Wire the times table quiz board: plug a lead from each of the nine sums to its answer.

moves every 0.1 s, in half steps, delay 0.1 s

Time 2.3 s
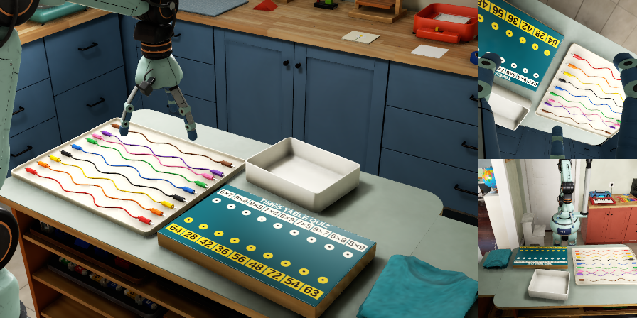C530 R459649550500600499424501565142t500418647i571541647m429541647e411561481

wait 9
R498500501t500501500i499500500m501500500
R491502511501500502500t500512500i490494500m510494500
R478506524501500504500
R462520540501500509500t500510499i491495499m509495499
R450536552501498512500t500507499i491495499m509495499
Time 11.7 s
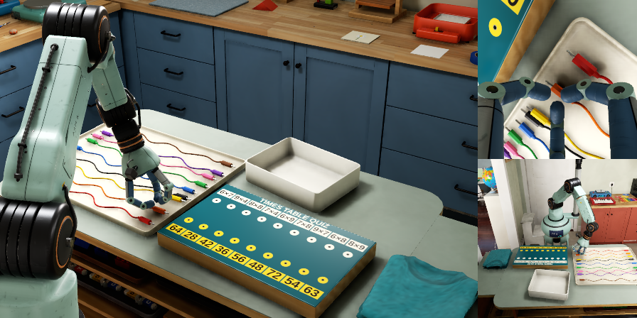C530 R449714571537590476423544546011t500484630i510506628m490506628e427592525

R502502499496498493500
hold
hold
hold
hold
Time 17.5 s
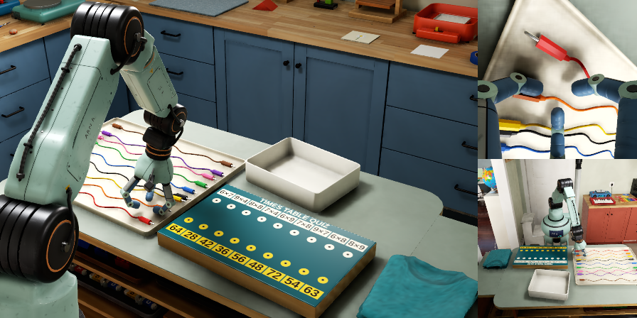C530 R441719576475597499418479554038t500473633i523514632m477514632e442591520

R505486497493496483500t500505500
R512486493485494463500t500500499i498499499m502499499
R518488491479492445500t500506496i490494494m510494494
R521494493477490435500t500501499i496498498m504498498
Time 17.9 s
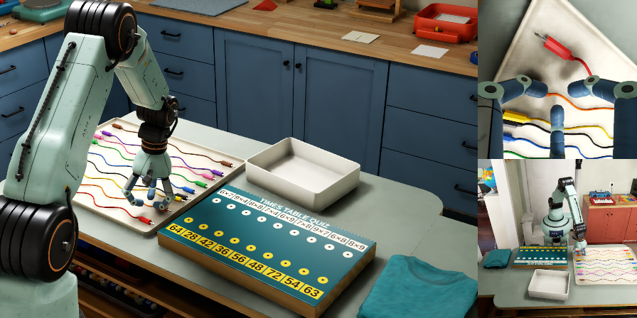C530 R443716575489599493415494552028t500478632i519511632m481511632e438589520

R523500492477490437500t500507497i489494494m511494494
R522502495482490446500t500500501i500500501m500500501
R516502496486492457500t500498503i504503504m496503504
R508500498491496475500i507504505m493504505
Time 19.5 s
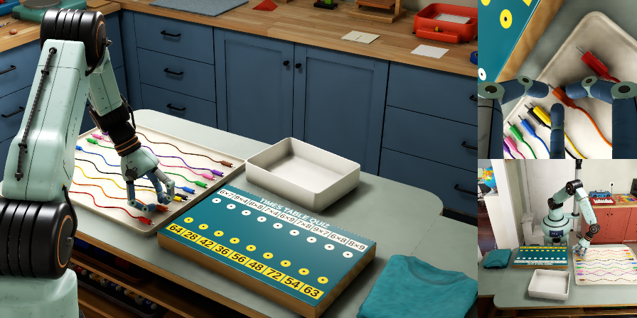C530 R450715572544587477424550541024t500480633i517510632m483510632e425596528

R500506509
R500506509499498498500
R499508507
R499508503
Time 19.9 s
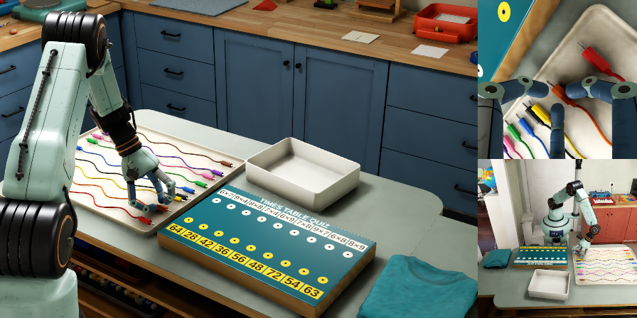C530 R451717574544587476423550540024t500480633i517510632m483510632e425597529

R500508500
R500508500
R500508500
R500508500
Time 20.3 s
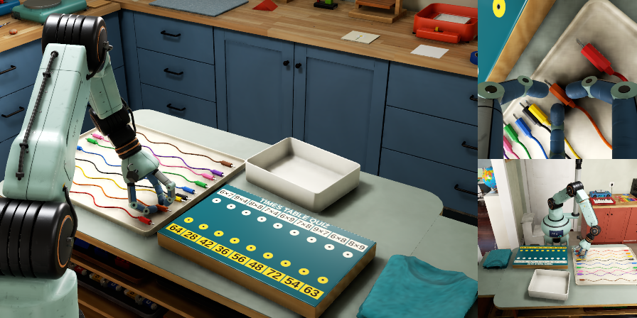C530 R451718574545586477423550540024t500480633i517510632m483510632e425599530

R500506500
R500500500
hold
hold
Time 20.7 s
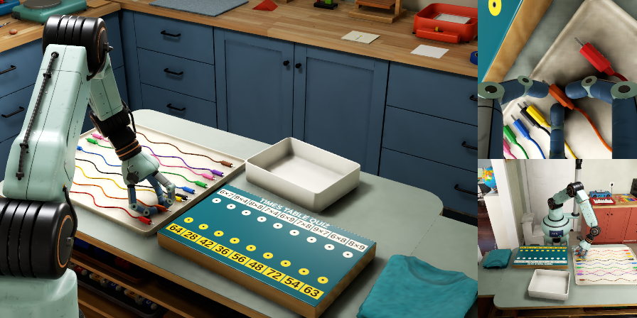C530 R451719574545586477423550540024t500480633i517510632m483510632e425599530

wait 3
Rt500504499i498499500m502499500
R500502500t500503499i498499499m502499499
Rt500506497i493496496m507496496
Rt500508495i489494493m511494493
Rt500510494i487493491m512493491
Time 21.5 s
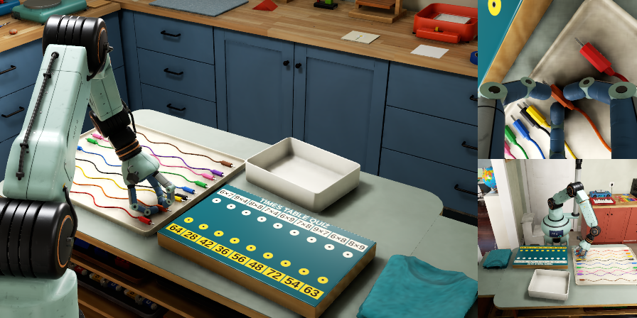C530 R451719574545586477423550540015t500485631i513507630m487507630e425599530

Rt500507497m511495493
Rt500503500i488495492m512496492
Rt500500503i487496492m514496492
Rt500499503i487497492m514496491
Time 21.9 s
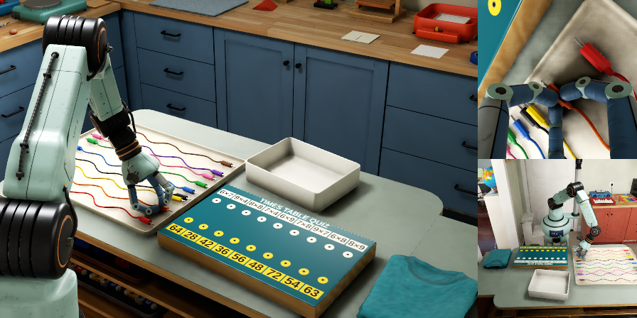C530 R451719574545586477423550540008t500492626i513504630m487505630e425599530

Rt500498503m514497491
R500498500t500497503i488499492m512499492
R500492500t500496504i489500493m510500493
R500486500t500497504i490501493
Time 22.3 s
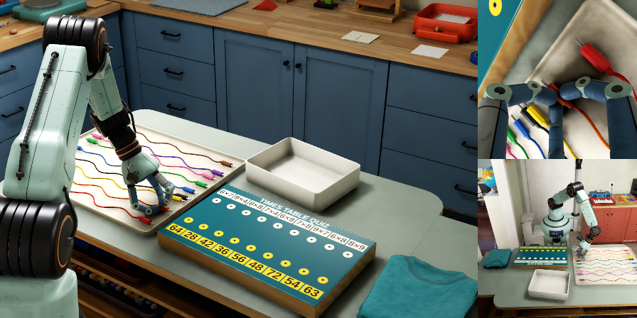C530 R451719574545586477423550540009t500490628i513505631m487505631e425599530

R500484500m509500494
R500484500i491500494
R500486500i491500495m508499495
R500490500m509498494
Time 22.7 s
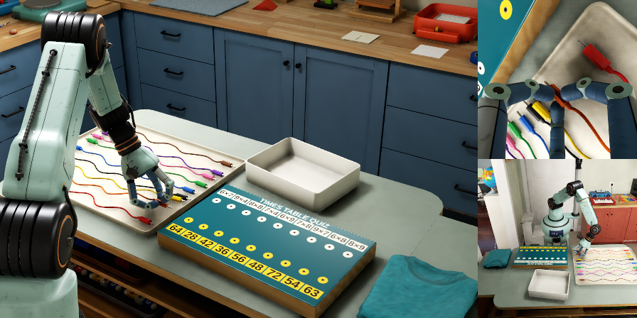C530 R451715574545586477423550539011t500488631i513506631m488507631e425597529

hold
hold
hold
hold
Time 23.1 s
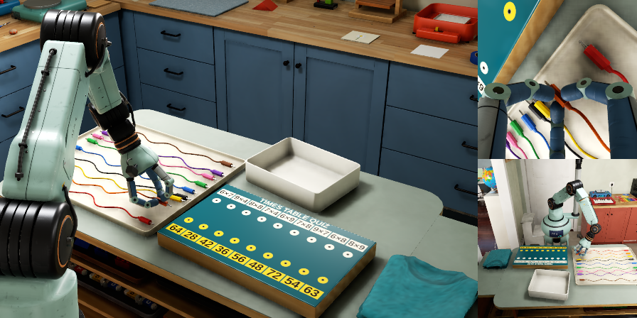C530 R451715574545586477423550539011t500487631i512506631m487507631e425596528

Rt500499500i491500495
Rm508498494
Rm509498494
Rt500501499i490499493m510497493
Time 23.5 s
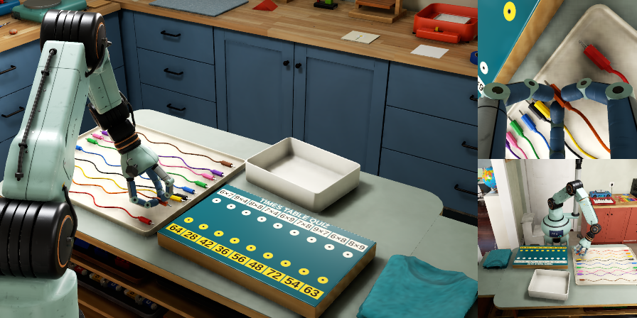C530 R451715574545586477423550540012t500487631i512507631m488507631e425596528

Rt500503499i489498493m511497493
Ri488498492m512497492
Rt500503499
R502494499t500502499
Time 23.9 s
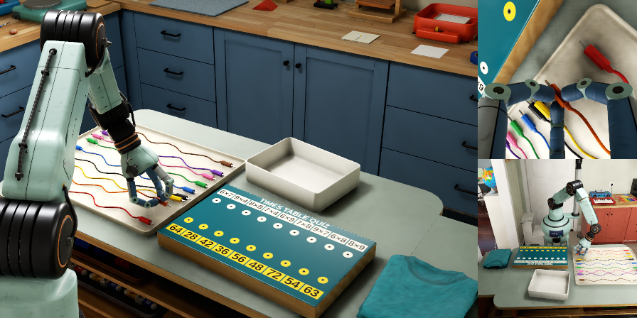C530 R451715574545586477423550540011t500488631i512507631m487507631e425596528

R504484498t500501500i489499493m511497493
R507466496t500500501m511498493
R511450492t500499501
R525432482i490499494m510498494
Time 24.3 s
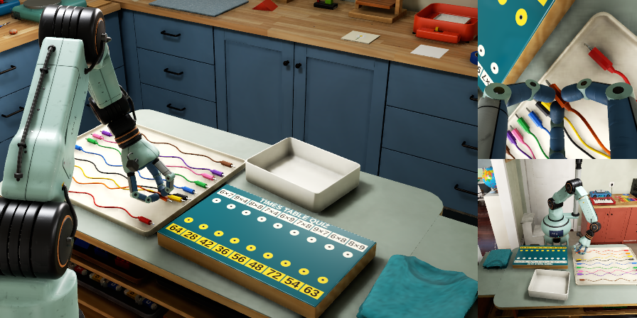C530 R452709574545586477423550539011t500488631i512507631m487507631e425594526

R538418470
R551414456i491499494m510498493
R564414445i490499493m511498492
R572414436
